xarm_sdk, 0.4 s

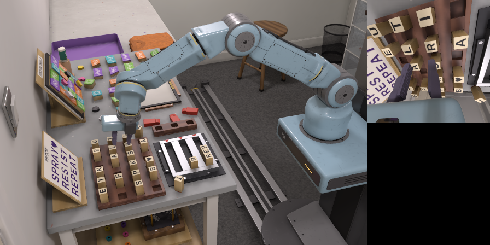R 739 -12 69, 16 -10 -98, -99 -3 -16, 31. Base. Camera 779 939 794, -18 -79 -58, -97 25 -3
arm.set_servo_cartesian([739.0, -12.2, 68.6, -170.9, -5.8, -88.9])
arm.set_gripper_position(372)
base.move(0.0, 0.0, 0.0)

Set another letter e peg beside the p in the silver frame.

arm.set_servo_cartesian([807.6, -28.3, 62.9, -167.4, -7.8, -89.8])
base.move(0.0, -0.1, 0.0)
